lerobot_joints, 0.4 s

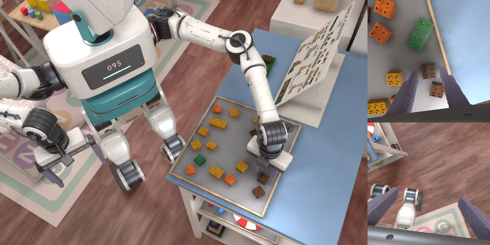R joints -25 135 41 117 129 -79 48, 369 -241 990, 0 0 -100, 0 -100 0, 128. L joints 97 26 -112 51 -73 80 -47, 617 268 816, 0 0 -100, 93 36 0, 46. Torso joints 269. Camera 932 -99 1829, -53 20 -82, 50 86 -11
{"right_j1.pos": -24.9, "right_j2.pos": 134.9, "right_j3.pos": 41.0, "right_j4.pos": 116.5, "right_j5.pos": 129.1, "right_j6.pos": -78.9, "right_j7.pos": 48.2, "right_grip.pos": 100, "left_j1.pos": 97.1, "left_j2.pos": 26.1, "left_j3.pos": -111.6, "left_j4.pos": 50.9, "left_j5.pos": -73.3, "left_j6.pos": 80.0, "left_j7.pos": -47.1, "left_grip.pos": 36, "t1.pos": 269.1}

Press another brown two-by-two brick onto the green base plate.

{"right_j1.pos": -24.9, "right_j2.pos": 134.9, "right_j3.pos": 41.0, "right_j4.pos": 116.5, "right_j5.pos": 129.1, "right_j6.pos": -78.9, "right_j7.pos": 48.2, "right_grip.pos": 100, "left_j1.pos": 95.6, "left_j2.pos": 26.0, "left_j3.pos": -111.7, "left_j4.pos": 50.5, "left_j5.pos": -73.6, "left_j6.pos": 78.7, "left_j7.pos": -47.2, "left_grip.pos": 36, "t1.pos": 269.1}
